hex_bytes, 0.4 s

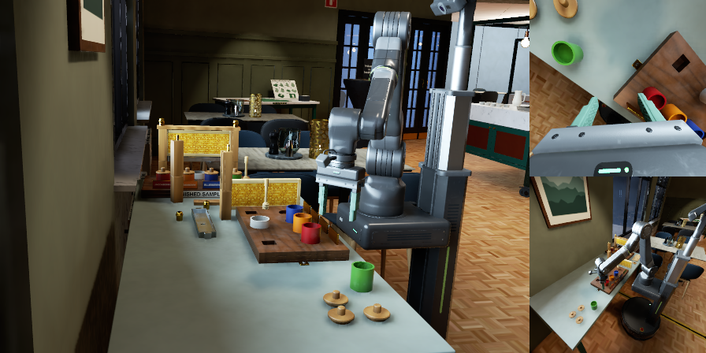R 197 364 1263, 0 100 1, -83 -1 56, 72. Base. Camera 503, 1 22 98, 100 -4 0

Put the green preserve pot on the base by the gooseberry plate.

B373EA87C800800800596800800800
